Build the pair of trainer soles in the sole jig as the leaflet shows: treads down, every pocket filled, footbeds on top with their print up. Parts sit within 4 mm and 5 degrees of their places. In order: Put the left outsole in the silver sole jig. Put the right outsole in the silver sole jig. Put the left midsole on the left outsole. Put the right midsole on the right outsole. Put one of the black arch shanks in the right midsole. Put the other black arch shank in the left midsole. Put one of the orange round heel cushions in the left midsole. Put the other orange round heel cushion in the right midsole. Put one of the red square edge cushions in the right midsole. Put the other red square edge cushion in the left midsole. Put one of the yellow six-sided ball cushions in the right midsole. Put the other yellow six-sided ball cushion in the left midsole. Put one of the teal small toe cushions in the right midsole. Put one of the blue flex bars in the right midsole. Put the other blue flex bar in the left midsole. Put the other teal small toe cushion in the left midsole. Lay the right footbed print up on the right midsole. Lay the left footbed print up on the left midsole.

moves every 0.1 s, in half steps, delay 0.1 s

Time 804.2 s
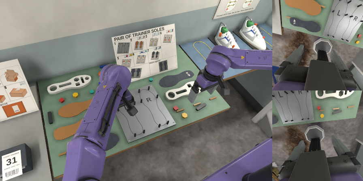C552 R575667371500600500589500546094e658612361 L488667345500600500589500546094e475609262

hold
R500494500 L500494500
R500482500e500482500 L500482500e500482500
R500462500e500464500 L500464500e500464500
R500444500e499446498 L500444500e502446499
R500432500e499438498 L502432499e504438498
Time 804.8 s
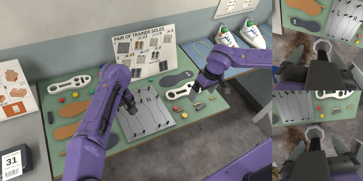C552 R575665371500600500589500546094e658610361 L488664346500600500589500546094e476608262

R502432499e499438498 L500430500e502438499
R500434500e499438498 L500432500e502438499
R500438500e500440500 L500438500e500440500
R500442500e500440500 L500444500e500440500
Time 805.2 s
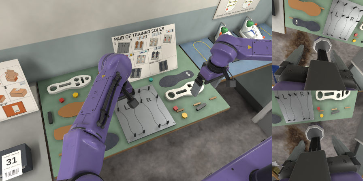C552 R575655371500600500589500546094e658601361 L488654346500600500589500546094e476598262

R500454500e502444504 L500454500e496444500
R500470500
hold
hold
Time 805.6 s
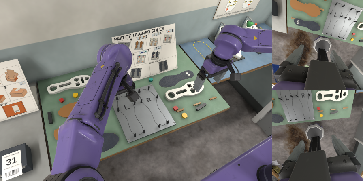C552 R575647371500600500589500546094e658593361 L488647346500600500589500546094e476590263

R500498500
L500498500
hold
hold
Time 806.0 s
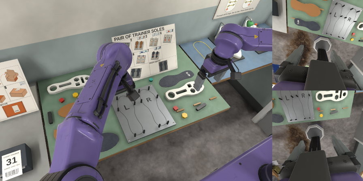C552 R575647371500600500589500546094e658592361 L488646346500600500589500546094e475589263

B500500504
B500500516
B500500534
L497500497 B500500551
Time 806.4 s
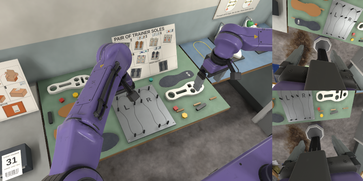C552 R574646371500600500588500547094e657592362 L487646344500600500588500548094e475589261

R494498496 B500500563
R494498496 L495500493 B500500570
B500500571
B500500567
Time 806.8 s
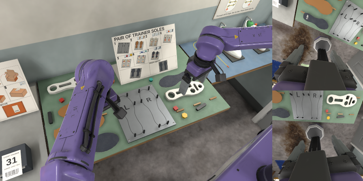C552 R559646368500600500581500559094e640592372 L477646329500600500580500559094e478589242

B500500558
B500500544
B500500527
L502498504 B502500510
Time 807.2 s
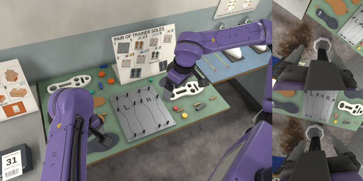C552 R540646359501600500568500574094e622592379 L467646305500600500567500574094e484589223

R503500503 L502498506 B509500501
B521500498
B534500499
B546500499
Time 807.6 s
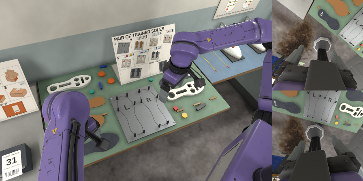C552 R537646360500600500566500575094e617592382 L464645305499600500566500575094e482589224

B556500500
B563500500
B567500500
B568500500
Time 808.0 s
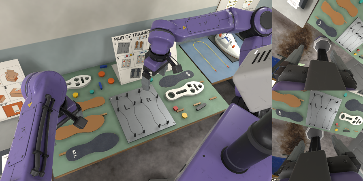C552 R520646375500600500566500575094e601592396 L447646320500600500566500575094e466589238

B567500500
B563500500
B557500500
B548500500
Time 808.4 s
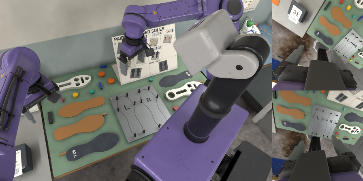C552 R499646394500600500566500575094e581592414 L427646338500600500566500575094e445589256

B537500500
B524500500
R508496494 B511500499
B503500494
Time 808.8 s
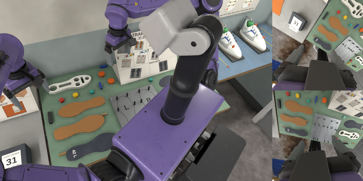C552 R486647405501600500566500575094e569592424 L414646350500600500566500575094e433589267

B499500485
B499500472
R502502504 L500502504 B500500459
L501502508 B500500448
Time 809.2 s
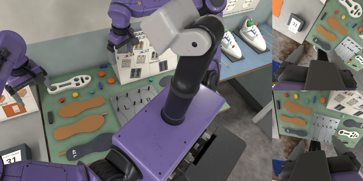C552 R491646405500600500569500572094e573592423 L416646353500600500569500572094e431589271

B500500439
B500500431
R506498498 B500500424
L502498499 B500500420
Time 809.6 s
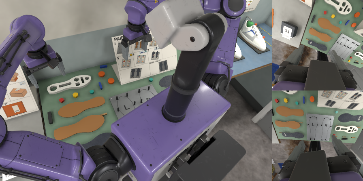C552 R507647413500600500580500560094e591592416 L425646374500600500580500560094e426589290

B500500418
B500500417
B500500419
B500500422
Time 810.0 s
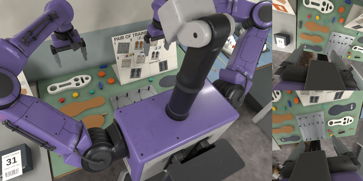C552 R531646418500600500592500540094e613592402 L442646398500600500592500540094e424589316

B500500428
B500500435
B500500444
B500500454
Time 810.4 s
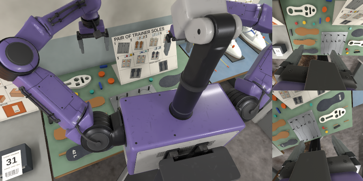C552 R554646417500600500598500520094e630592384 L462646416500600500598500520094e428589340

L497500499 B500500466
R497500499 B500500479
R496500500 L497500497 B500500491
L495500498
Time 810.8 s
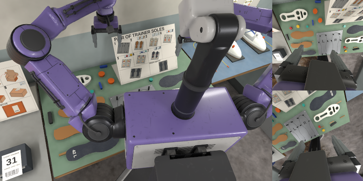C552 R564646415500600500600500510094e638592374 L474646424500600500600500510094e431589351

hold
hold
hold
hold
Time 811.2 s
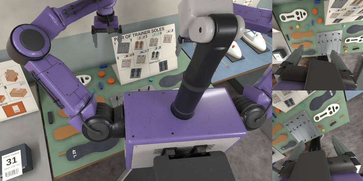C552 R564646414500600500600500509094e638592374 L473646424500600500600500510094e431589352

R503510501500504500481 L497508499500504500481
R503522503500510500500 L491518495500508500500
R508546508501520502500 L483540490500518500500
R514568512500530504500 L475560487500526500500
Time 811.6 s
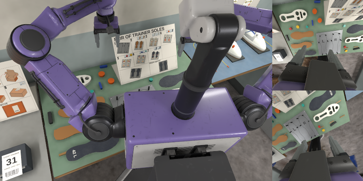C552 R564648415500600500600500508075e638592374 L473647424500600500600500508075e430589351

R520598518500542504500 L466586480500538500500
R526620520500550506500 L458606476500548500500e439568493
R527636523500558506500 L452620472500554500500e433580489
R529642523502560506500 L448628470500558500500e434588487
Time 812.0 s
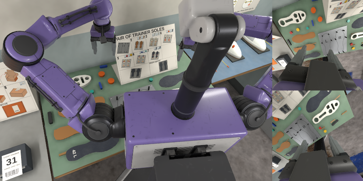C552 R567660417498600500599502489075e641597377 L469658421500600500600500492075e424595350

R528644525502562506500 L446632469500560500500e438590482
R530646524503562507500 L446634469500560500500e443590478
R530646524503564507500 L446634469500560500500
R532648526505564507500 L446632469500560500500
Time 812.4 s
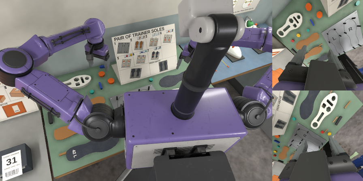C552 R571682421496600502591505459075e644606380 L461677417500600500592500462075e414609348

R532648526504564505500 L446632469500560500500
R532648526506562504500 L446632469500560500500
R530646526506562504500 L446634469501560502500
R530642526506560504500 L446634469501560502500
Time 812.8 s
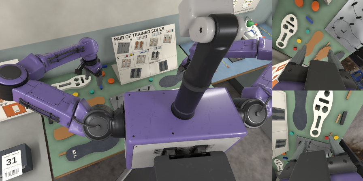C552 R576704425494600505572508431075e646615384 L452698412500600500576500435075e408621344

R529630523506556504500 L448634470501558502500e481562475
R526614522506548504500 L451632471500554500500e487554484
R520586516505536502500 L460626476502544499500
R514560512504526500500 L468616481502532499500
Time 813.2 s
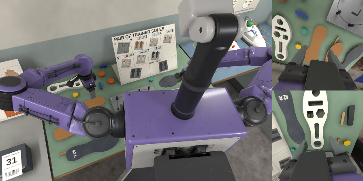C552 R580724429494599509548511413075e644624389 L445718408500600500553500415075e406630341

R508540508 L480594489502520499500
R504528505503508501500 L489568494
R503518501 L496544500
R502512499 L500530500
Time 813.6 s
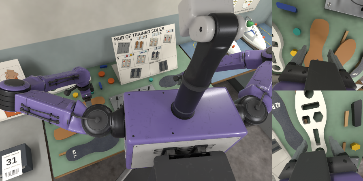C552 R582733430495599512538512408075e643628391 L441734405500600500540500408075e406634343

L500520500
L500512500
L500506500
hold
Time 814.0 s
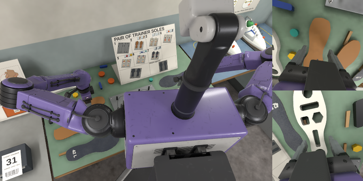C552 R582734430495599512538513408075e643629391 L440738405500600500539500408075e406634345

hold
R500500500
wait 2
L496508502
L494516500499500503500
L492524501
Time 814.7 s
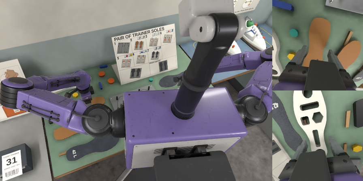C552 R582734430495599512538513408075e643629391 L440738405500600500539500408075e406634346

L494528500
L496524502500500500500
L498518501
hold
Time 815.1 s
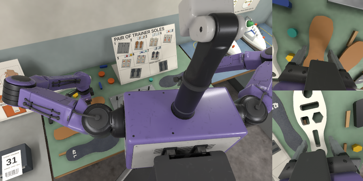C552 R582734430495599512538513408075e643629391 L439742405499600500539500408075e407635348

hold
hold
L500500500500500500460
L500500500500500500460
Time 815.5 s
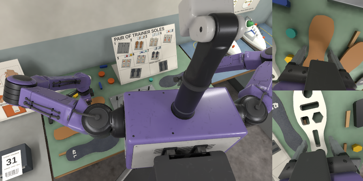C552 R582734430495599512538513408075e643629391 L439743405500600500539500408075e408635349

L500500500500500500460
L500500500500500500490
L500500500500500500490
L500500500500500500490
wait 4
L500488500
L500472500
L502444499
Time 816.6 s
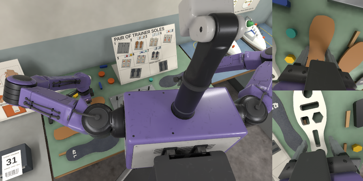C552 R582734430495599512538513408075e643629391 L439743405500600500539500408056e407635349

L506422498500502500500
L515414494500510500500e488492455
L528422488500520500500e492494464
L547444483498534501500e495496483
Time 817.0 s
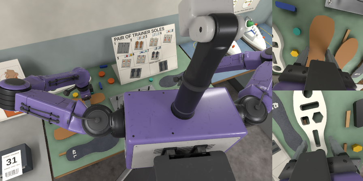C552 R582734430495599512538513408075e643629391 L440732405500600500537500407056e406633343

L566464477498546501500
L579482471498554501500
L587492470500560500500
L592496466499562498500
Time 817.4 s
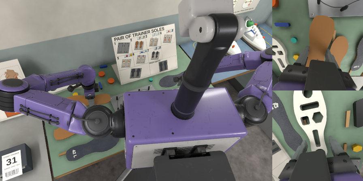C552 R582734430495599512538513408075e643629391 L450726402499600500515500401057e406632342

L595498467499564498500
L594498465499564498500
L592498466500564500500
L592500466500564500500e530488561
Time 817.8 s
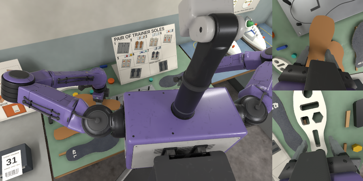C552 R582734430495599512538513408075e643629391 L464726397499600500482500402057e408630349

L592500466500564500500e536492565
L595498467499564498500e539494566
L592498466499564498500
L595498467499564498500
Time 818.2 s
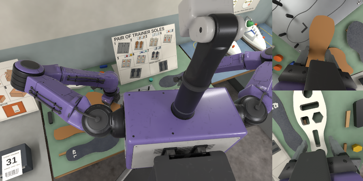C552 R582734430495599512538513408075e643629391 L478726392499600500450499413057e413628359

L592500466501564497500
L594500465501564497500
L592500466502564499500e566502570
L585502469500558500500e564506564
